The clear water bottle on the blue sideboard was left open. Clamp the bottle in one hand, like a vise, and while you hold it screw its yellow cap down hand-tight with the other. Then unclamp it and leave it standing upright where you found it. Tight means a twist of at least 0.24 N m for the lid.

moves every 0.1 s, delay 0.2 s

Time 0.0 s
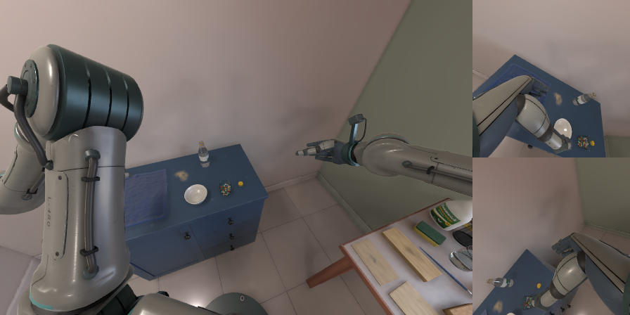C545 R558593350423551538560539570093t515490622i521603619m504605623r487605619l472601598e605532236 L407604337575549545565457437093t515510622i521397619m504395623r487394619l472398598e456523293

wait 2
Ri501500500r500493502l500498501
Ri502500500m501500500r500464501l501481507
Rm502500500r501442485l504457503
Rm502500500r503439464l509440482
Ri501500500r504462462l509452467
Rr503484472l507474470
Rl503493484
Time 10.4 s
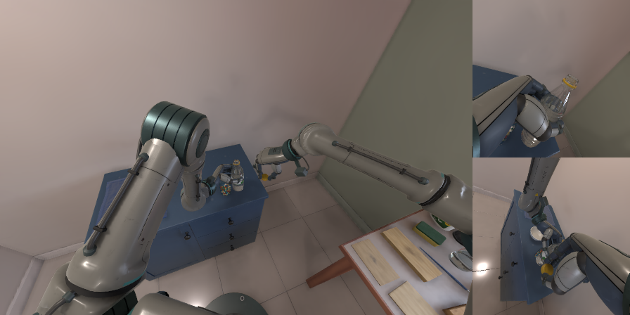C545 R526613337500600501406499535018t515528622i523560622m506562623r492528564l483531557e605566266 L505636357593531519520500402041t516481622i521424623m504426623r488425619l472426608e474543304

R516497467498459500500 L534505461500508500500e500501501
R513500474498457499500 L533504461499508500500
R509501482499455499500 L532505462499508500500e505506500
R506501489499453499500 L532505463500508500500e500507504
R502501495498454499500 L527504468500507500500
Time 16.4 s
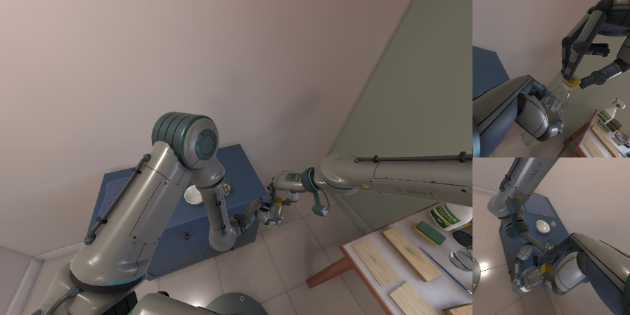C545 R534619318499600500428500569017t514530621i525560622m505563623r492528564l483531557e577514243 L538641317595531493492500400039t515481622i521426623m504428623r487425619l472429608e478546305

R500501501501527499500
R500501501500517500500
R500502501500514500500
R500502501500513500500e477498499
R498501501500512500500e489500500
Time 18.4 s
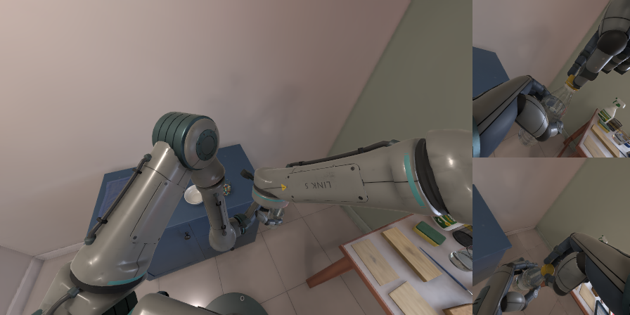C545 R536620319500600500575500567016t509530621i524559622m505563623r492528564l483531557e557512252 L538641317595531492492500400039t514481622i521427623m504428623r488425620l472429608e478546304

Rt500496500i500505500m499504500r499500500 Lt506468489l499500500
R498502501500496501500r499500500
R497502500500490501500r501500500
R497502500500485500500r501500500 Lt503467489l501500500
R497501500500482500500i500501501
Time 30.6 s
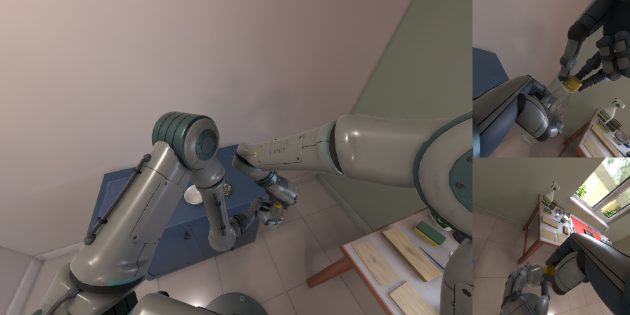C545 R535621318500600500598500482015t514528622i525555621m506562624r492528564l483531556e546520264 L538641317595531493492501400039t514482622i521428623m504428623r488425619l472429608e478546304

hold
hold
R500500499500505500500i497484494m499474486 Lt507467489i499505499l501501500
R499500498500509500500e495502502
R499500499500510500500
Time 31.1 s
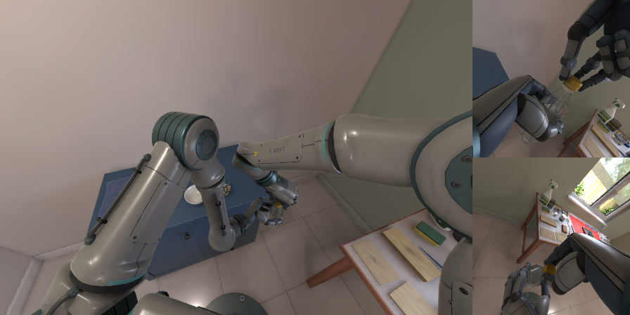C545 R535621318500600500598500479015t513529622i522556621m506563624r492528564l483531556e546521265 L538641317595531493492501400039t514482622i521428623m504428623r488425619l472429608e478546305

R500499499500509500500
Rt512540478i495488495m500474485
R500500499
hold
Rt514541477
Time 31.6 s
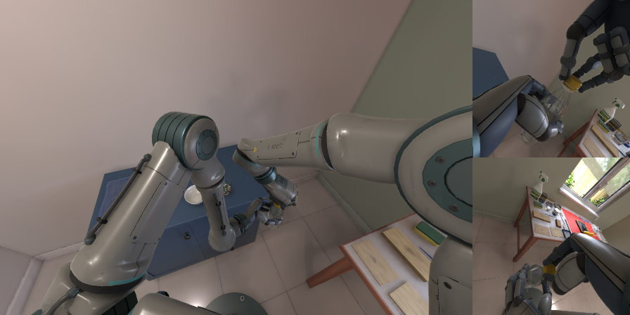C545 R535621318500600500595500467014t512529622i524553621m505562624r492528564l483531556e545522266 L538641317595531492492501400039t514482622i521428622m505428623r488425619l473429608e478546304

hold
R500500499500504500500 Lt508467489l499501500
R500500499500506501500t514542476m500473485
R500500498500506501500
R500500498500505500500
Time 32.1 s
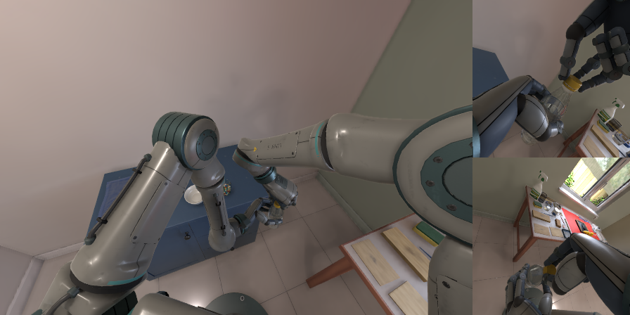C545 R535621318501600500594500466014t512529622i522554621m505562624r492528564l483531556e545522266 L538641317595531493492501400039t514482622i521428622m505428623r488425619l473429608e478546305

R500500499500504500500
hold
Rt516542475i498488495m500473484
hold
R499499498 Lt509467489l501501500
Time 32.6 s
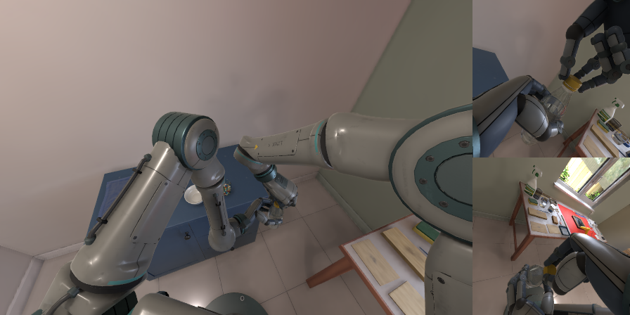C545 R535621318500600500592500460014t511529622i522553621m505562624r492528564l483531556e545523267 L538641317595531492492501400038t514482622i521428622m505428623r488425619l472429608e478546304

R499499498500504500500t516542475i498486494m499471483
R499500498500507500500
R500500498500507500500
R500500499500506501500m498470482
hold
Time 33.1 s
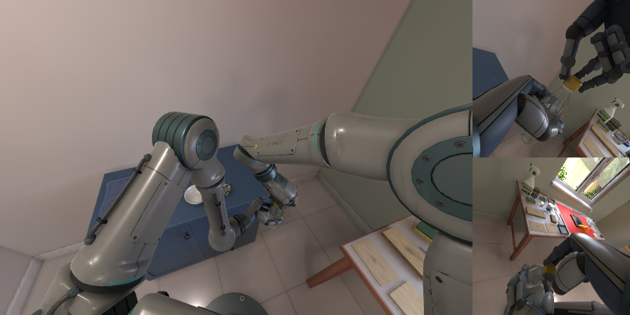C545 R535621318501600500590500456014t512530622i525554621m506563624r492528564l483531556e545523267 L538641317595531492491501400038t515482622i521428622m505428623r488425619l473429608e478546305

hold
R499500498500505500500t517544472i495486494m498468480
R499500498500507500500t517545471
R500500499500508500500
R500500499500508500500t514546470i497485493m499465478
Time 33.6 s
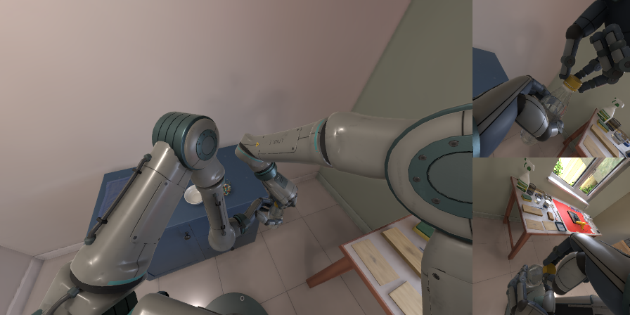C545 R535621318500600500587500451014t512530622i525553621m507563624r492528564l483531556e545524268 L538641317595531492491501400038t514482622i521428622m505428623r488425619l473429608e478546305

hold
R500499498500503501500i498487494 Lt510467489i500504500r499505499l499502500
Rt496526482i499482491m499490495
Rt491510494i500483492m500505506 Lt498471490i500509499m500518493r500503500
Rt491506498i500483492l501500501 Lt496472490i500512498r500502500l500499500
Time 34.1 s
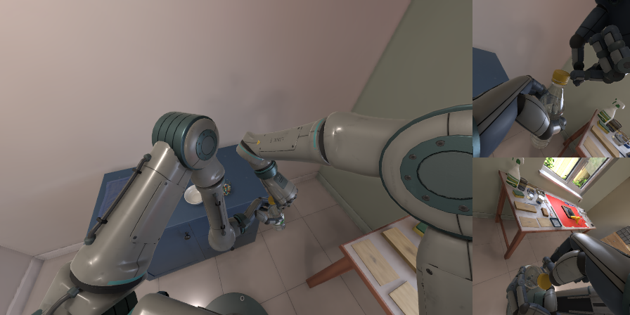C545 R535621317500600500582500443000t530558609i518551619m505534608r492528564l483531556e546524269 L538641318595531493492501400037t523479622i520426623m505428623r488428619l473430608e478546305

Rt490509496m500503504
R500499500t489512494i497483491m500500502 Lt496471490i501509499m501517494r501503500
R501496500i496483491
Rt488510495i497483491m500501501 Lt496470490i501507500
Rt488502501i497487493m500504503r500500497l500500498
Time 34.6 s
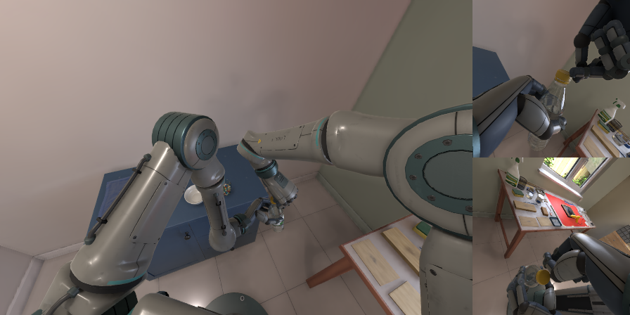C545 R535620318500600500582500442000t533561608i522549619m504535611r492528564l483531556e546524269 L538641317595531493492500400036t522479622i520427622m504429623r487429619l472430608e478546304

Rt483475515i501504500m502516511r500500503l500499504 Lt496470490r500504499
R500499500t483479515i500504499r499503514l499501515
R501496500t483483513i499506499
R503493499t485487509i500515503
R504489498i500517504
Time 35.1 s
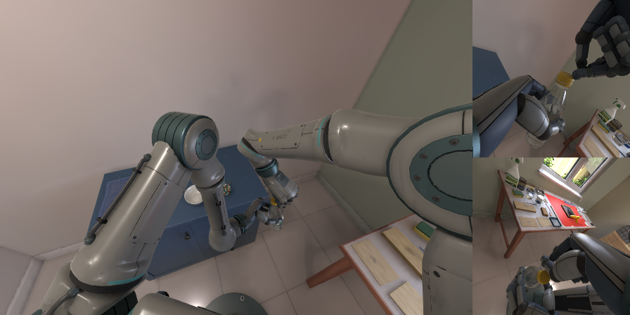C545 R535619318499600500582500442000t533555615i522548618m505542618r492529569l483530560e546524268 L538641317595531493492500400038t517480622i521427623m503428623r487427619l472430608e478546305

R503486499i499517504 Lt498469489i500506499
R502488499t488485506i499515503
R502493499i500515503
R501497500t491490503i500515501m500499499
Rt499512494i499501499m499493496r500499498l501500499
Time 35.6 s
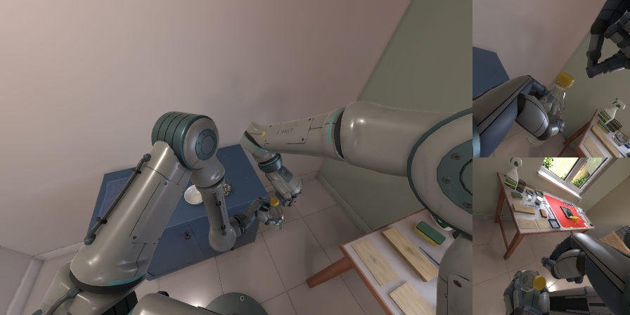C545 R537613317500600500582500443000t523547622i520565621m506551623r491532578l482532570e548521265 L538641317595531493493500400037t516480622i521428623m504428623r487427619l472430608e478546305

Rt503530482i499488497m498485491r500499496l501500497
Rt506539470i499478495m497480486l502499496
Rt504527478m498485489r500499496l502499496
Rt502515489i500486497m500497498r500499496l502499496
Rt500506495i502491498m501506505r500499496l501499496
